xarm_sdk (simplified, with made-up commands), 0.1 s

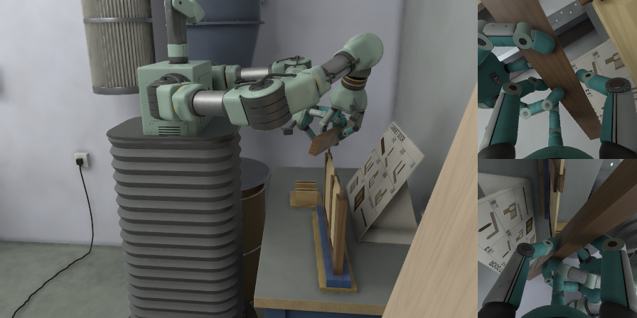R 513 -203 333, -14 36 -92, -88 38 28, 41, tips 0 -8 147, 33 22 146, -33 21 147. L 519 -170 340, 87 -38 -30, -30 7 -95, 39, tips 0 41 146, 14 -15 142, -14 -16 143. Base. Camera 382 -1265 600, -13 94 -31, 99 13 -2
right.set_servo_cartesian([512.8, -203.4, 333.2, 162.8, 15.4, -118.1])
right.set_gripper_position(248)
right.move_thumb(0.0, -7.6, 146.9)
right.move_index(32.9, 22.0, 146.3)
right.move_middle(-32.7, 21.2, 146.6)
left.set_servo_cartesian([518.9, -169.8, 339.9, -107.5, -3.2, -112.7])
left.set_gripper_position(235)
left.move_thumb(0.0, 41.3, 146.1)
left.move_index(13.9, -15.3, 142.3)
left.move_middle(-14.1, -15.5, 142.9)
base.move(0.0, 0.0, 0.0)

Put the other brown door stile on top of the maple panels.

right.set_servo_cartesian([511.9, -202.9, 334.0, 162.7, 15.5, -117.9])
right.set_gripper_position(161)
right.move_thumb(0.0, 13.3, 134.7)
right.move_index(30.7, 4.9, 143.7)
right.move_middle(-31.5, 7.2, 144.6)
left.set_servo_cartesian([518.3, -169.2, 340.4, -107.4, -3.1, -112.6])
left.set_gripper_position(397)
left.move_thumb(0.0, 53.3, 146.1)
left.move_index(36.9, -24.3, 145.3)
left.move_middle(-36.1, -24.5, 145.9)
base.move(-0.1, 0.0, 0.0)
